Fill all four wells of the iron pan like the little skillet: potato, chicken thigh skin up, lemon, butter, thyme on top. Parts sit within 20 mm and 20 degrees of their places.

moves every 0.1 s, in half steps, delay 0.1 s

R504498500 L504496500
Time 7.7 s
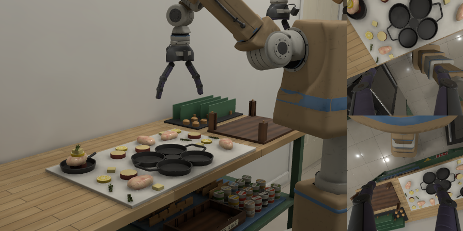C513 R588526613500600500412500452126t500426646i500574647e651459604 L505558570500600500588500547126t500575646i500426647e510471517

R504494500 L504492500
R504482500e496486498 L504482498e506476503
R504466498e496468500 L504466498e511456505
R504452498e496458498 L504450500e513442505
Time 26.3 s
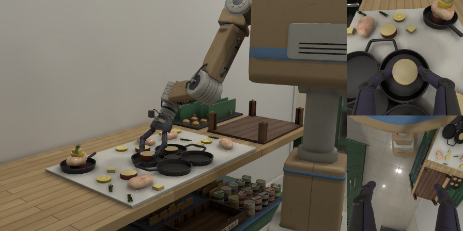C513 R640499638500600500410500543126t500426646i500574647e671432582 L477623611458577452424500565053t500535646i500465646e525556582

L502506498
hold
hold
hold
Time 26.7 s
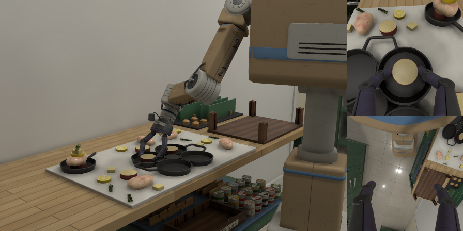C513 R640499637500600500410500543126t500426646i500574647e671431582 L477625611459578452424500565053t500535646i500465646e524556582

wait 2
Lt500497500i500504500
L502496498t500501500i500501500
L502494498t500502500i500498500
L500490498t500504500i500496500
L498478502500502500500t500509500i500491500
L497468510500506500500
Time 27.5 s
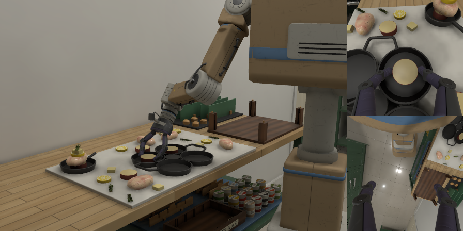C513 R640499638500600500410500543126t500426646i500574647e671432582 L477624611459578452424500565059t500538646i500463647e525556582

L495464531500516500500t500505500
L490464555500528500500i500498500e485498514
L484472574500538500500
L482482587500544500500
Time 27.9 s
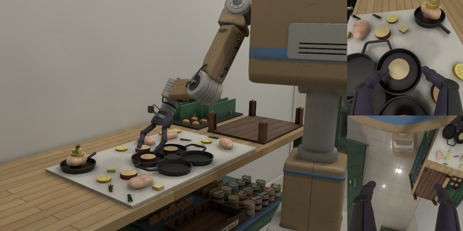C513 R641499637500600500410500543126t500426646i500574647e671432582 L475618618454578457432500573072t500544646i500456647e525556583

L482496589500544500500
L483506582500542500500
L487520562500532500500
L492530535502520500500
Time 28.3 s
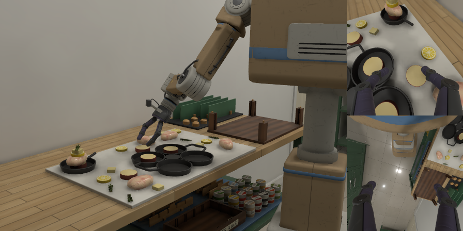C513 R640499638500600500410500543126t500426646i500574647e671432582 L471617638442577474460501592072t500544646i500456647e513552593

L496524515
L500512502
hold
hold
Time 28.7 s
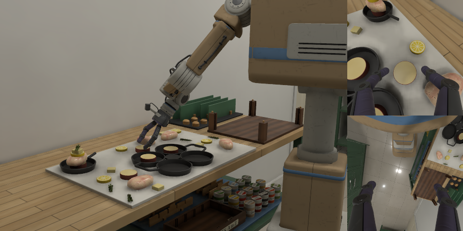C513 R640499637500600500410500543126t500426646i500574647e671431582 L470622642441577478466500594072t500544646i500456647e510550595

hold
L502512496t500495500i500505500
L502524496
L500516496t500495500i500505500
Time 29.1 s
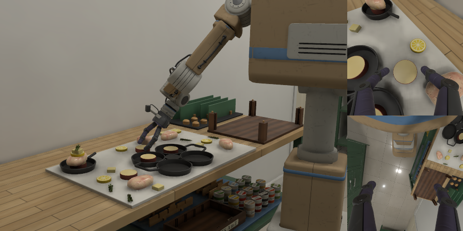C513 R641499638500600500410500543126t500426646i500574647e671431582 L470625641441577478466500594066t500541646i500459647e509549596

L502504498t500495500i500505500
Lt500495500i500505500
Lt500495500i500505500
Lt500495500i500505500
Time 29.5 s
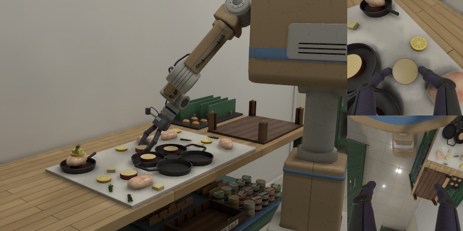C513 R640499638500600500410500543126t500426646i500574647e671431582 L470626641441578478466500594056t500536646i500464647e508549596

L502494498t500499500i500501500
L503480494500502500500t500496499i500506499
L510462485500504500500t500495499i500509499
L523454459500512500500
L537454433500518500500t500494499i500510499
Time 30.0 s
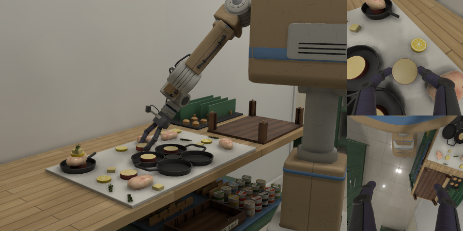C513 R640499638500600500410500543126t500426646i500574647e671431582 L471621640440578480468500595053t500535646i500465647e510549589

L548466414500524502500
L554478405500526502500
L548490414500524500500
L540496431500520498500
